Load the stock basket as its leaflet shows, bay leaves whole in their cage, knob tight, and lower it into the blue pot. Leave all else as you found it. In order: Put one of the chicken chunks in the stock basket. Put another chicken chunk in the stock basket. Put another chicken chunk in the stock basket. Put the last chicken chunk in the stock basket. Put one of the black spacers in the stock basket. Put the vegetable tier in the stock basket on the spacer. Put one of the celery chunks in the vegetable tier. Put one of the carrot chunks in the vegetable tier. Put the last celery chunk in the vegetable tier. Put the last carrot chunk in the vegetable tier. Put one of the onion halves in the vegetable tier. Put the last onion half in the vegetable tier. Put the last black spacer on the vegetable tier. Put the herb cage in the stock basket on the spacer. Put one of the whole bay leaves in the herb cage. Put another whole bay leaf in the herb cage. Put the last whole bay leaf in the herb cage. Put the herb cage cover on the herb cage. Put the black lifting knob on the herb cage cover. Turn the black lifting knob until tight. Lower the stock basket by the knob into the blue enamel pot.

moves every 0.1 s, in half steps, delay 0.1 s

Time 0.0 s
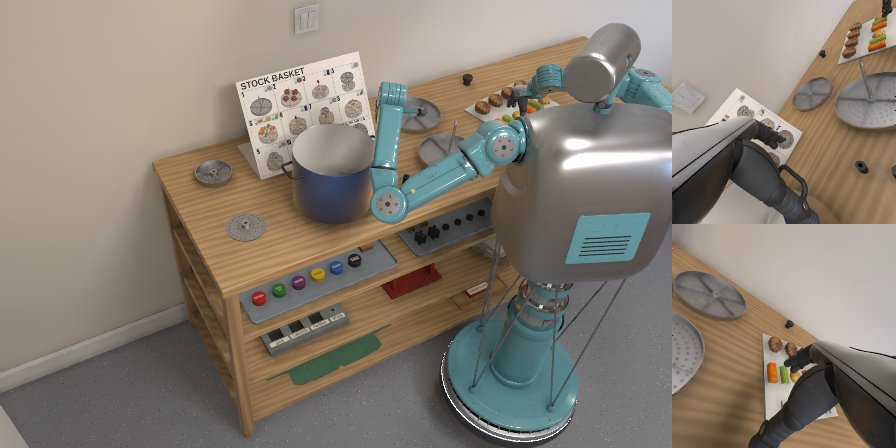C545 R651786667500600500490500600095t515488623i521606624m504606625e727744645 L542771618500600500510500400096t515512623i521394624m504394625e540769540

hold
R517494498 L499484498
R541484496 L497460497503500500500
R570484492 L488438489511504501500
R590492490 L473428476520512501500
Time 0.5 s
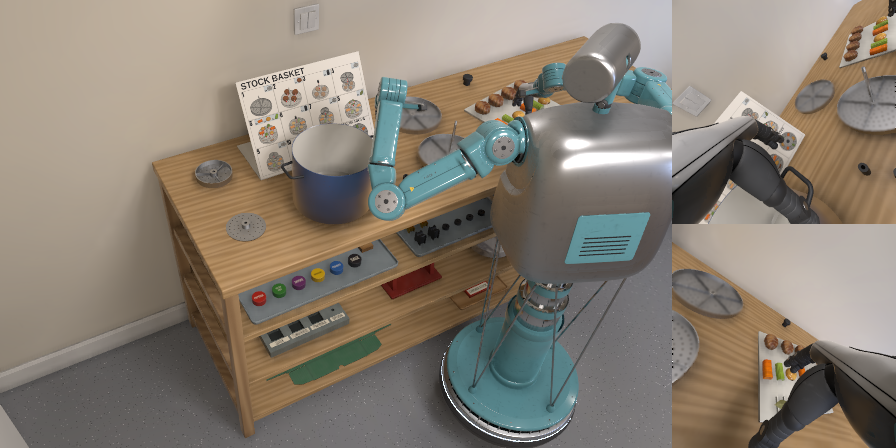C545 R657784667500600500490500600095t515488623i521606624m504606625e731744645 L541765618500600502509502400096t515512623i521394624m504394625e539767541

R587504490 L460444463530516500500
R567516492 L450476459535518501500e534546475
R540516494 L452502460534516499500e542546466
R514508498 L461512468526512499500
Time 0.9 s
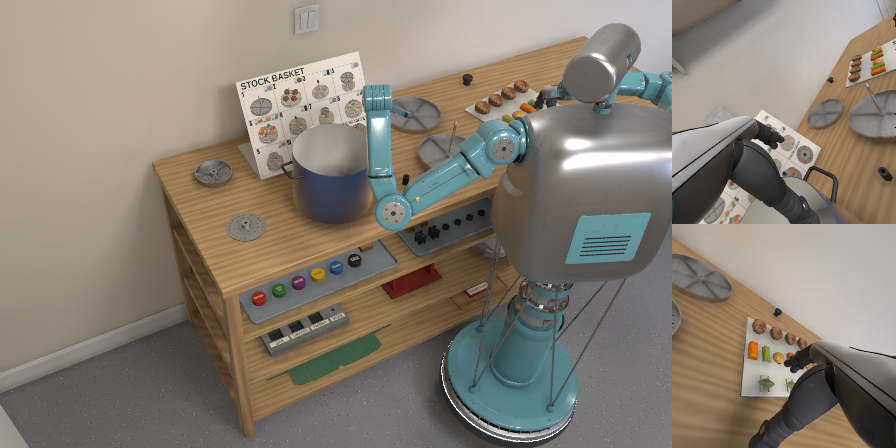C545 R673786665500600500490500600095t515488623i521606624m504606625e748744641 L532756611501597525498525403096t515512623i521394624m504394625e542773540

R503502500 L476512481516508500500
hold
hold
hold
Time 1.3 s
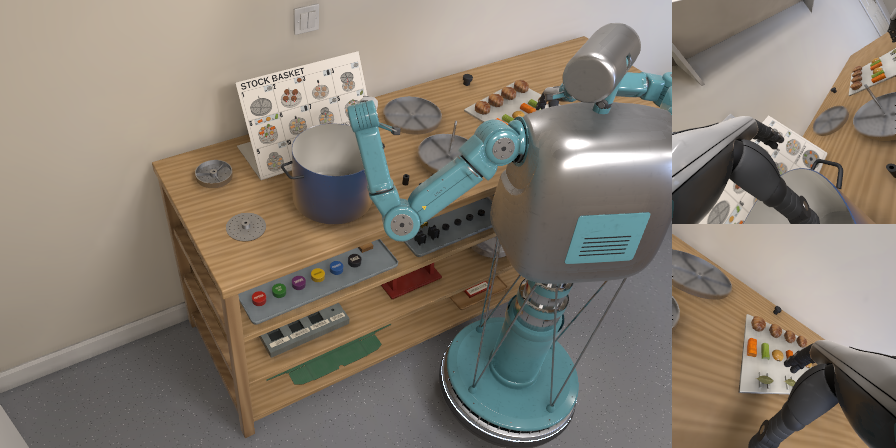C545 R674786665500600500490500600095t515488623i521606624m504606625e750744640 L528757608503594534493534406096t515512623i521394624m504394625e548779537

L500502500500500500500
B501502505
L500500500 B502506517
B503512532
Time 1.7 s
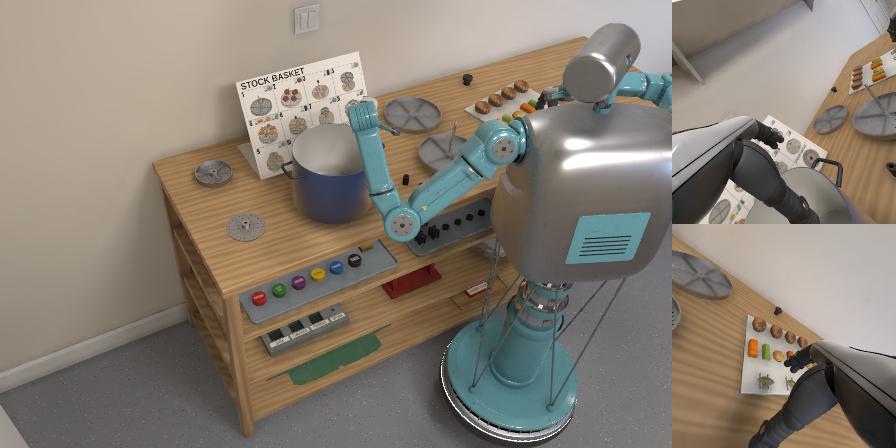C545 R673786665500600500489500599095t515488623i521606624m504606625e749744641 L527757606502594534494534406096t515512623i521394624m504394625e547779537

B504517547
B505521558
B506524565
B507525568
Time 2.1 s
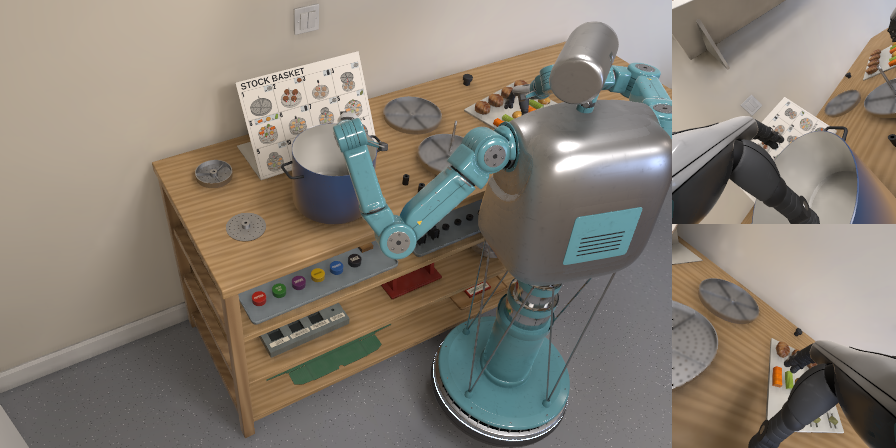C545 R646786666500600500474500597095t515488623i521606624m504606625e729744652 L512758585497594534508534406096t515512623i521394624m504394625e543779522

B506524566
B505521560
B504517550
B504513537
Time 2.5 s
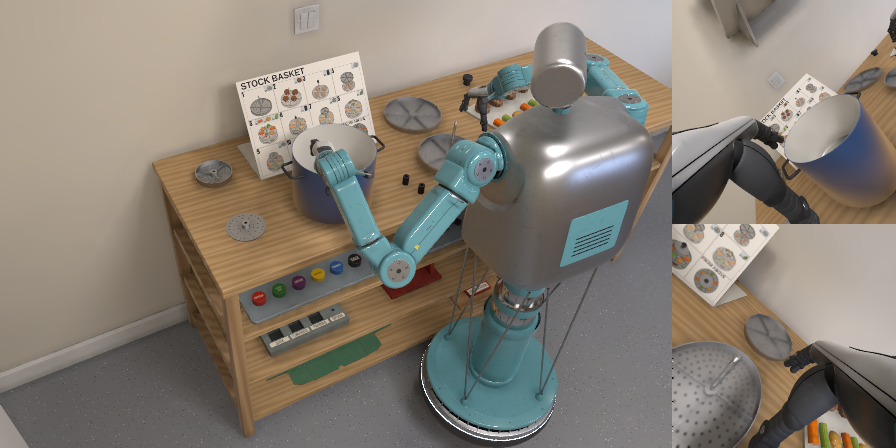C545 R613786661500600500456500590095t515488623i521606624m504606625e696744664 L496758556491594533527535410096t515512623i521394624m504394625e540779499

B502508521
hold
hold
hold
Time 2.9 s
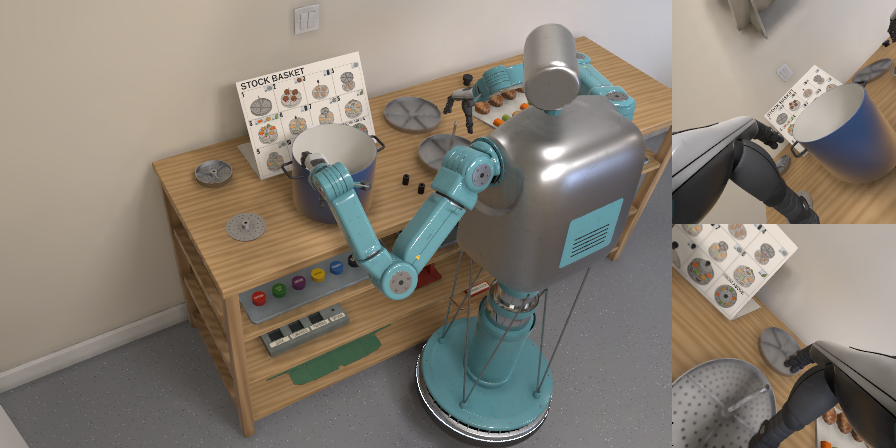C545 R604786658500600500451500587095t515488623i521606624m504606625e683744667 L493758547489594533531535412096t515512623i521394624m504394625e540779490

hold
hold
hold
hold
hold
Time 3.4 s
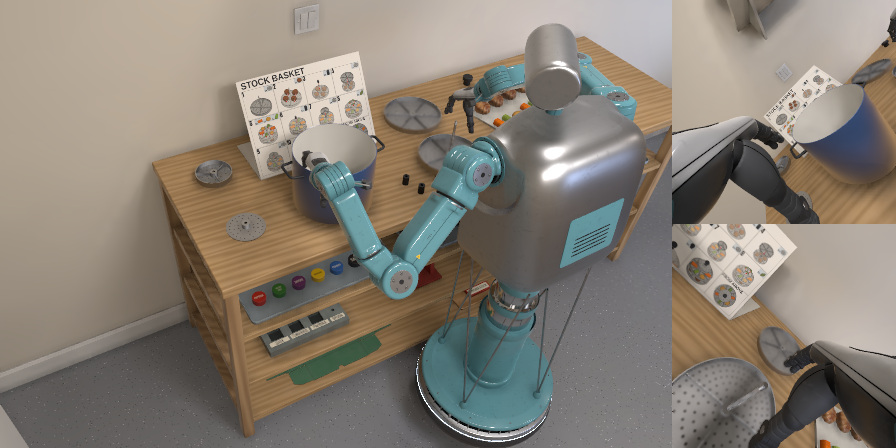C545 R604786658500600500451500587095t515488623i521606624m504606625e683744667 L494758547489594532531534411096t515512623i521394624m504394625e540779491

R500474500
R500444500
R500418500
R500406500
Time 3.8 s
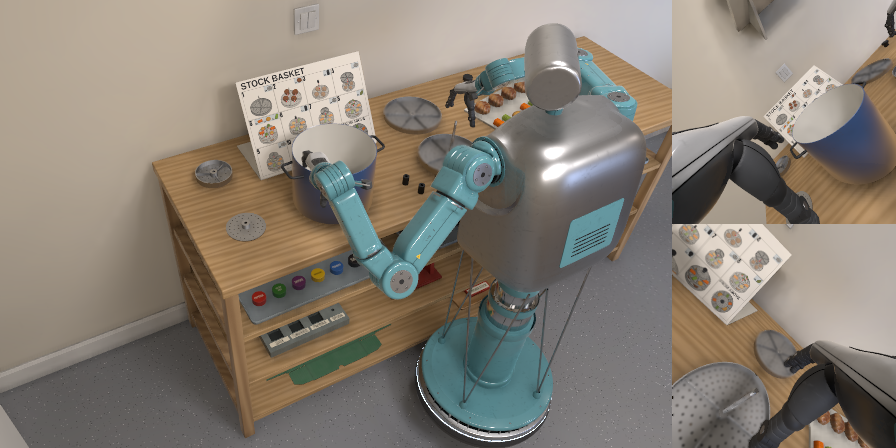C545 R604778658500600500451500587095t515488623i521606624m504606625e683741667 L494758547489594532531534411096t515512623i521394624m504394625e540779491

R500402500e490432501
R500408500e496424498
R500424500e498428494
R499444498e503442495
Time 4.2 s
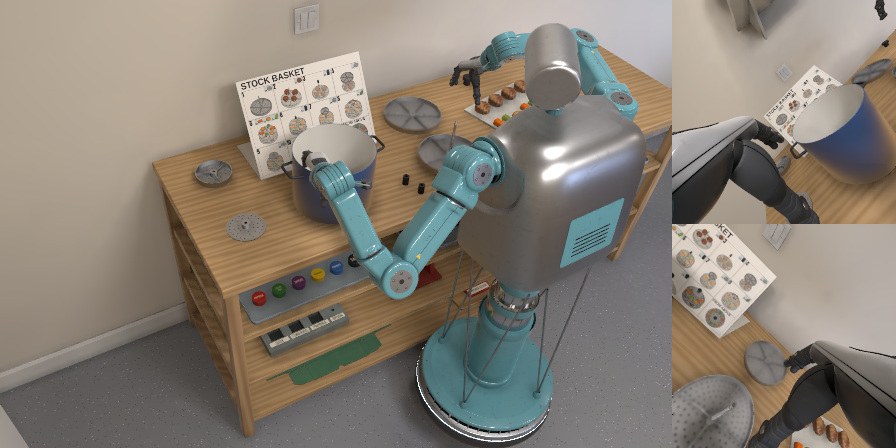C545 R604758658500600500451500587095t515488623i521606624m504606625e681727667 L493758547489594532531534411096t515512623i521394624m504394625e540778491

R500470500e502468496
R500490500e502490499
hold
R500500500
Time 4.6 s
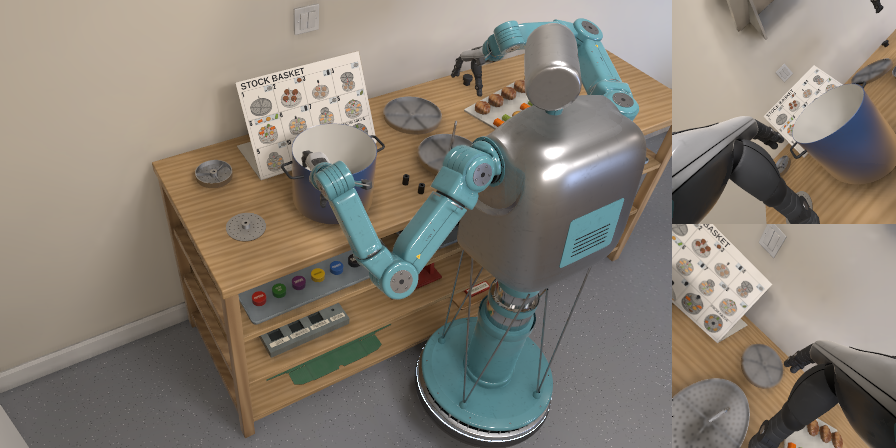C545 R604752658500600500451500587095t515488623i521606624m504606625e682719667 L494758547489594532531534411096t515512623i521394624m504394625e540779491

hold
R499502498497500500500
R496506493491502502500
R494512484484502506500e503504500
R490516477477504507500e507504502
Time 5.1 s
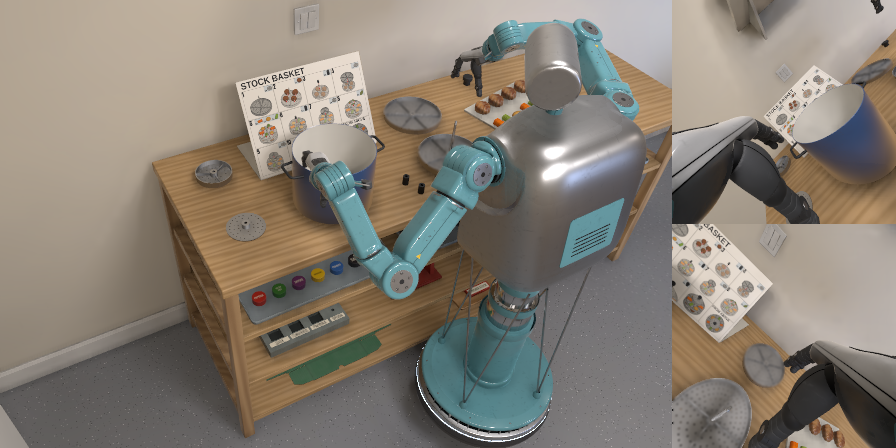C545 R604753657499600497451502587095t515488623i521606624m504606625e682720667 L494758547489594532531534411096t515512623i521394624m504394625e540778491

R489518470468508509500e507508502
R486520459457510511500e510510502
R482516452447514515500e513512502
R478510445439520516500e510514502
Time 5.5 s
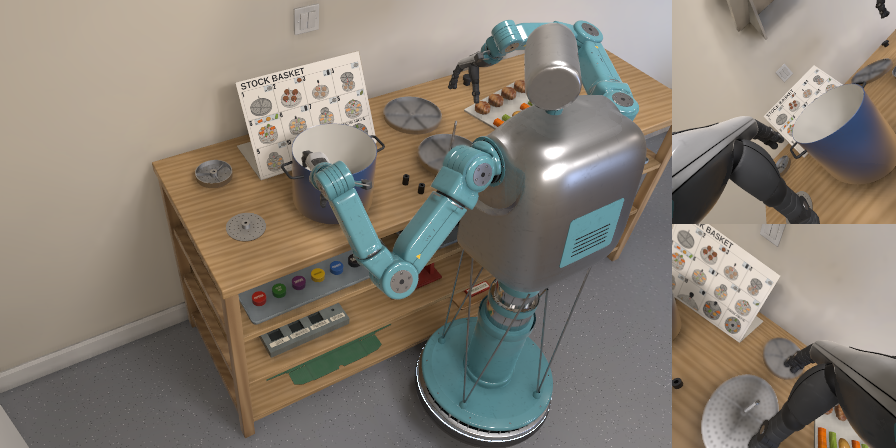C545 R601757650492596474455520587095t515488623i521606624m504606625e683721667 L493758547489594532531534411096t515512623i521394624m504394625e540778491

R476502439431526515500e510518502
R471490437421530516500e515520502
R468474440411536514500e518522503
R465458451403544511500e517520501
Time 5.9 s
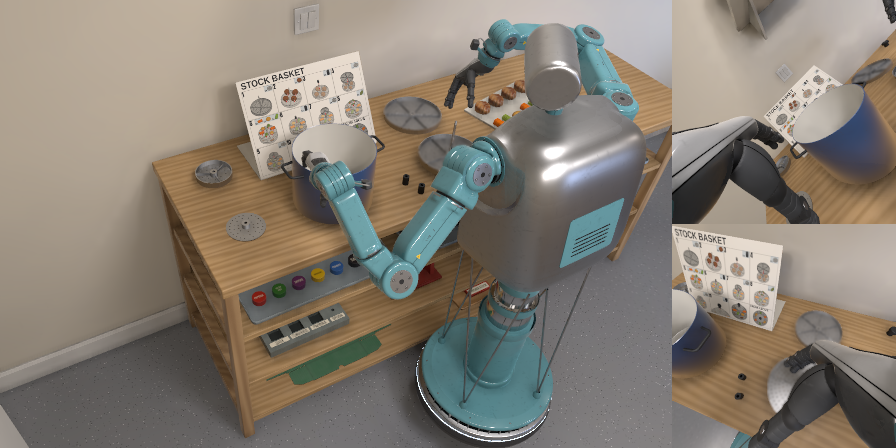C545 R595756635474570434466557574095t515488623i521606624m504606625e685725667 L493758547489594532531534411096t515512623i521394624m504394625e540778491

R460442466397550508500e517524501
R457428487389556504500e520528501
R455420516382560500500e521528500
R454416548377562496500e523526499
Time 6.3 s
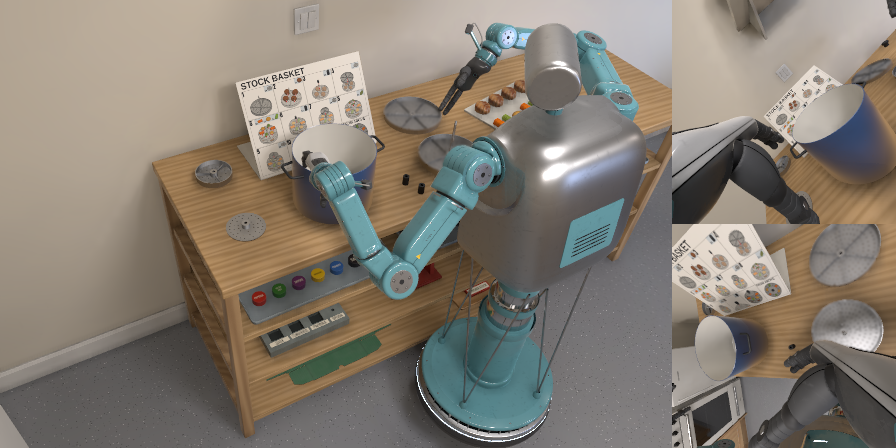C545 R585742627443509419481595524095t515488623i521606624m504606625e689730668 L494758547489594532531534411096t515512623i521394624m504394625e540779491

R458422582371564493500e523526499
R464436617366564490500e524528497
R475458644362564488500e526530496
R489486664359564488500e523526496
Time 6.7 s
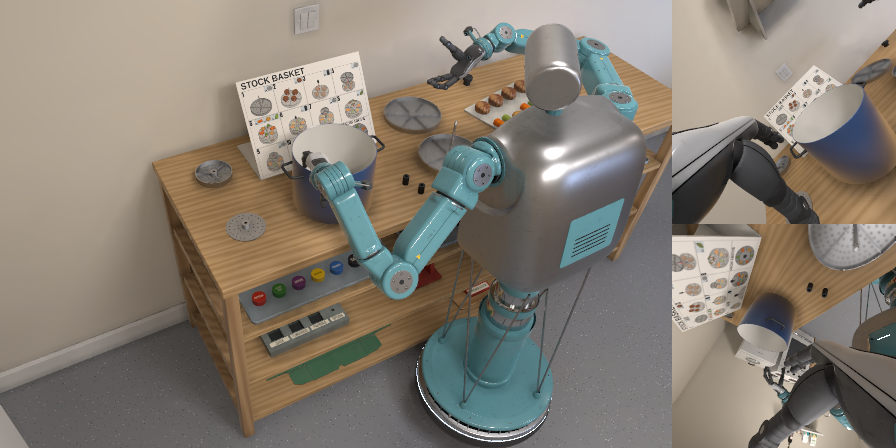C545 R575724645413458474479580443095t515488623i521606624m504606625e693735667 L494758547489594532531534411096t515512623i521394624m504394625e540779491

R504518675358562489500e523524496
R520548680359562491500
R540578675360564492500
R562594661368568496500
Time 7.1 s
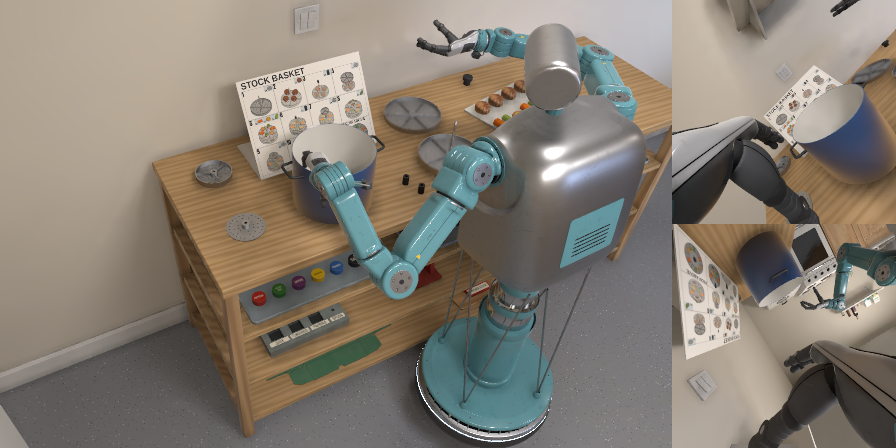C545 R575727685417483553446500416095t515488623i521606624m504606625e698740667 L494758547489594532531534411096t515512623i521394624m504394625e540779491

R580602640384570495500
R592606614397568495500
R598608587404566497500
R601606563411564496500
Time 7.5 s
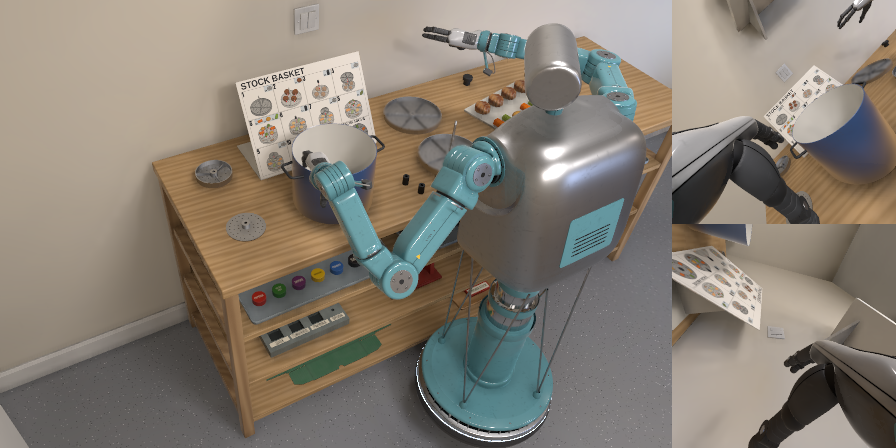C545 R592751716452547574416450477095t515488623i521606624m504606625e704742665 L494758547489594532531534411096t515512623i521394624m504394625e540779491

R599600540419562496500
R598592520427558495500e522498494
R589582504435554496500e517494495
R581568495444548494500
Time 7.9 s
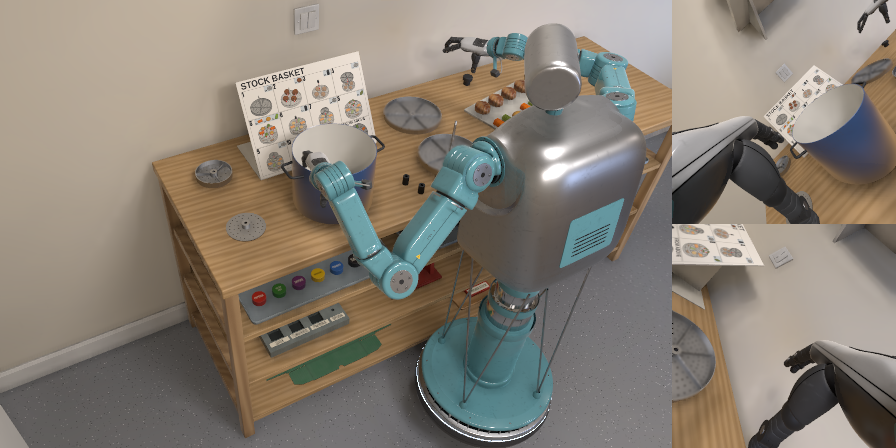C545 R614774725483587546421460546095t515488623i521606624m504606625e709742664 L494758547489594532531534411096t515512623i521394624m504394625e540779491

R570560486451542493500
R562548483458536494500
R551536482466530495500
R538526485475524496500
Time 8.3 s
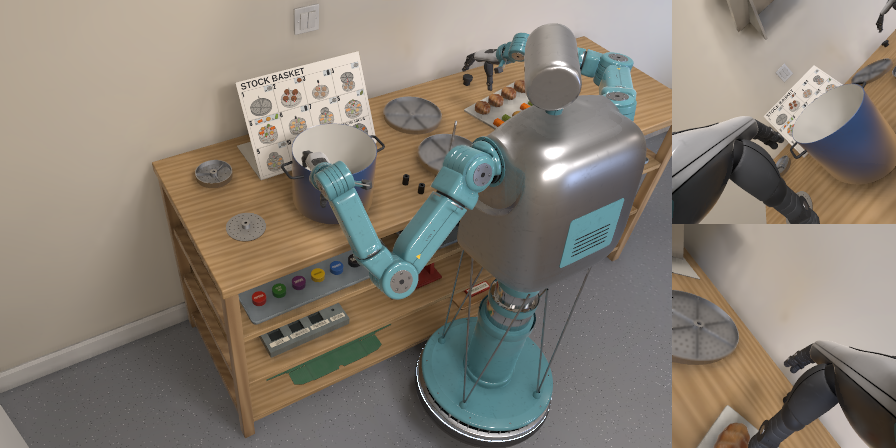C545 R631788721496599514440486579095t515488623i521606624m504606625e712742663 L493758547489594532531534411096t515512623i521394624m504394625e540779491

R525518489483516496500
R515510492490508498500
R507504496496504498500
R502500499
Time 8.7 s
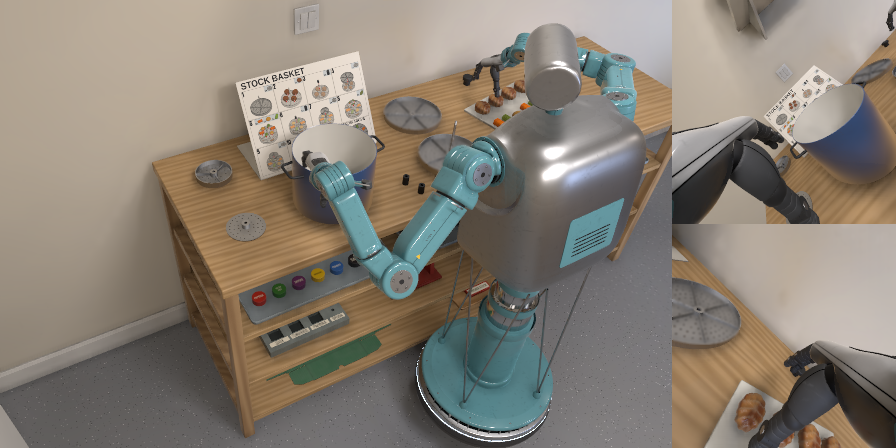C545 R637792718500600501451499587095t515488623i521606624m504606625e714742662 L494758547489594532531534411096t515512623i521394624m504394625e540779491

hold
hold
R498526501t500502501i500498501m500498500
R498552501500498500500t500507501i500493501m500492500
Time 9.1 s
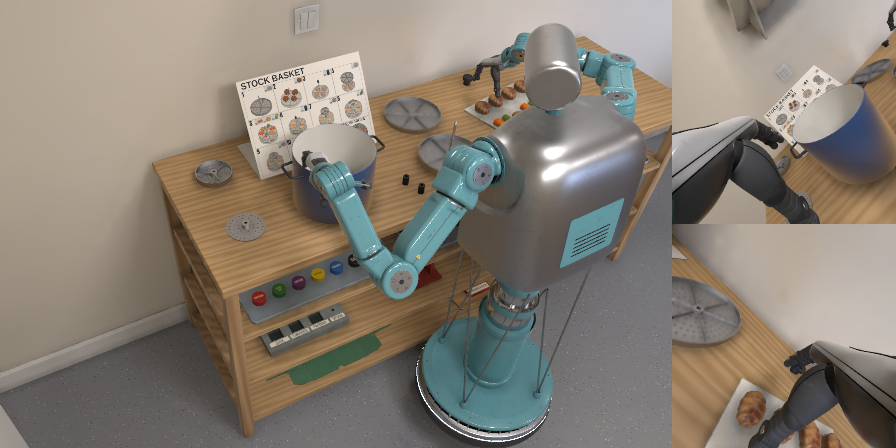C545 R637792718500600500452500587095t515488623i521606624m504606625e714742662 L493758547489594532531534411096t515512623i521394624m504394625e540779491

R500562500t500511501i500489501m500488500e497518497
R500552500t500507500i500494500m500495500e500512497
R499530498501500502500t500505500i500496500m500495500
Rt500507501i500496501
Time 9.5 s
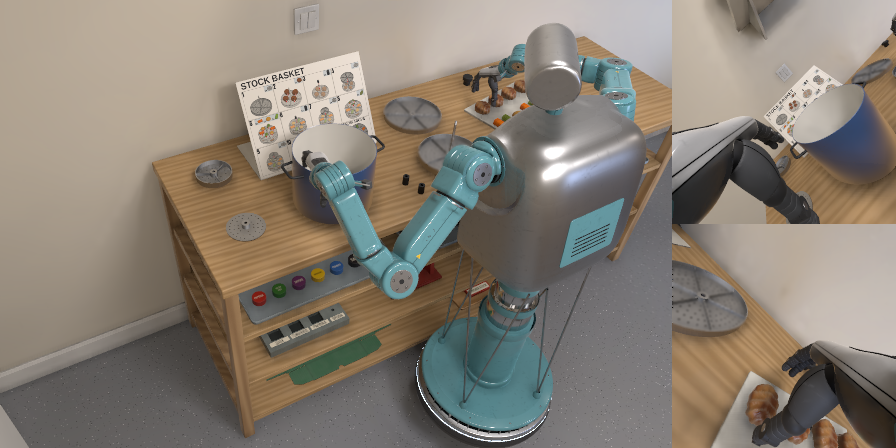C545 R637803718500600500451500587083t515498624i521595625m504597625e713746662 L494758547489594532531534411096t515512623i521394624m504394625e540779491

R500500500t500501500i500498500m500498500
Rm500499500
R500502500t500501500m500497500
R500514500t500505500i500496500m500495500
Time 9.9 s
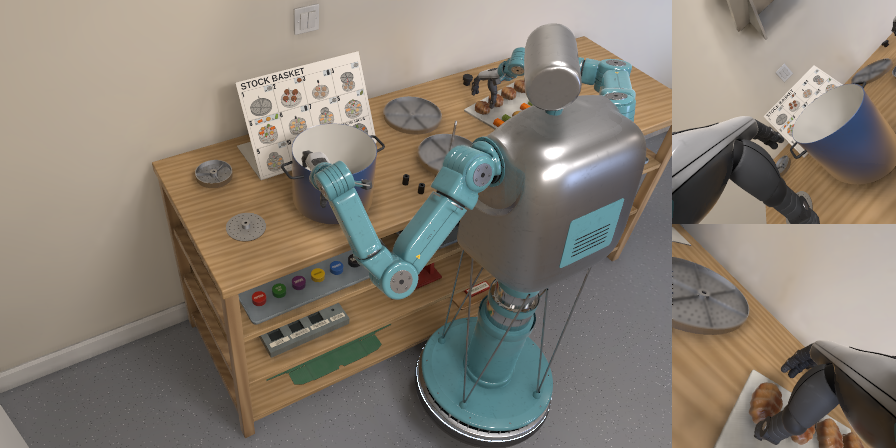C545 R637805718500600500451500587077t515501624i521593626m504594625e713746662 L494758547489594532531534411096t515512623i521394624m504394625e540779491

R501528502m500495500
R503534500t500504500i500495500m500495500
R503530500t500504500i500496500m500495500
R500524500t500504500i500496500m500495500
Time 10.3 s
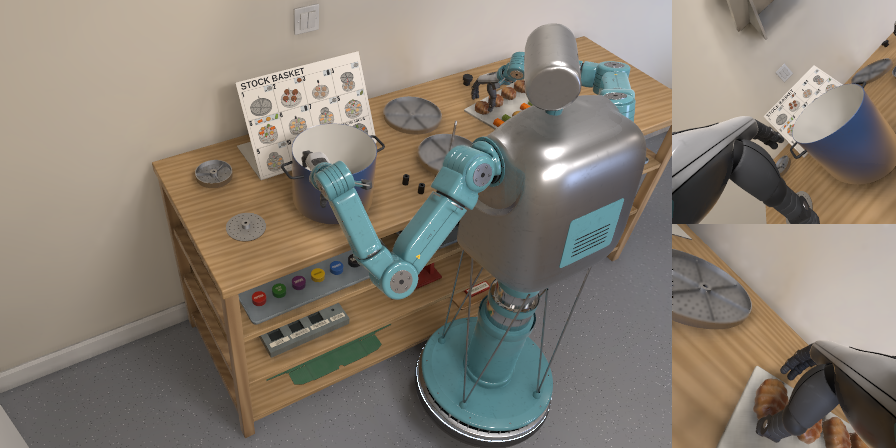C545 R637809718500600500451500587068t515505624i521589626m504588625e712748661 L494758547489594532531534411096t515512623i521394624m504394625e540779491

R500518500t500504500i500496500m500495500
Rt500504500i500496500m500495500
Rt500504500i500495500m500495500
R500500500t500499500i500495500m500495500
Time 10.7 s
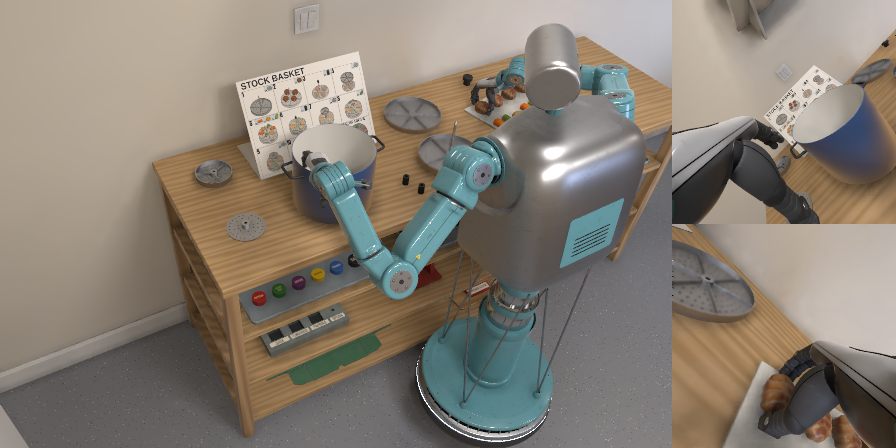C545 R637813718500600500451500587058t515510624i521584626m504582625e712750661 L494758547489594532531534411096t515512623i521394624m504394625e540779491

Ri500495500m500495500
Ri500495500m500495500
Ri500495500m500495500
Ri500495500m500495500
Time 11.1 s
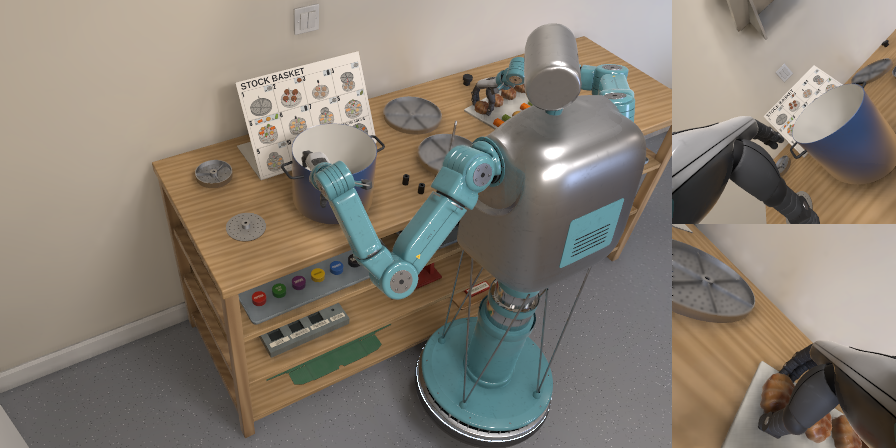C545 R637813718500600500451500587052t515509624i521577626m504576625e712750661 L494758547489594532531534411096t515512623i521394624m504394625e540779491

Ri500494500m500501500
Rt500504500i500499500m500500499
Rt500509500i500498499m500498499
R500496500t500513499i500495498m500496499
